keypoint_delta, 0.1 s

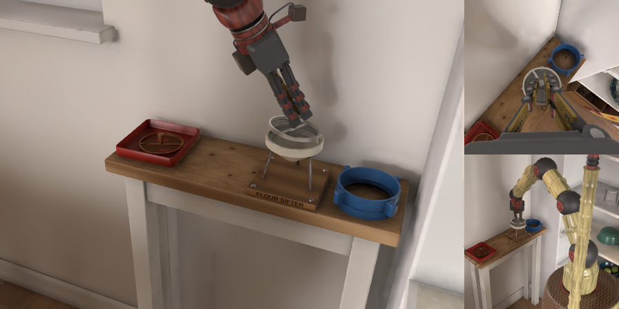R 127 375 805, 48 86 18, 34 0 -94, 13. Camera 538, 1 50 86, 100 -3 0

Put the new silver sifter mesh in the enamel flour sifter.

R499500500505499488496499513
